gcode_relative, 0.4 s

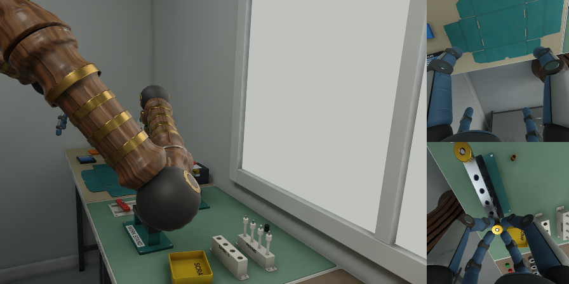R 502 -242 158, 0 0 -100, -15 -99 0, 28, tips 0 -24 178, 24 -1 178, -1 23 179, -24 -1 178. L 824 447 239, 0 0 -100, 0 -100 0, 195, tips 0 110 179, 110 0 179, 0 -110 179, -110 0 179. Camera -233 -817 520, 87 46 -20, 47 -88 4

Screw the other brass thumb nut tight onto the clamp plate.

T1 G91 G1 X0.1 Y0.9 Z0.3 A0.1 B-0.2 C25.7 S31.5
T1 M100 (index) 0.6 1.0 1.1
T1 M100 (middle) 0.0 1.2 -0.3
T1 M100 (ring) -1.6 1.0 0.8
T2 G91 G1 X0.0 Y-0.1 Z0.0
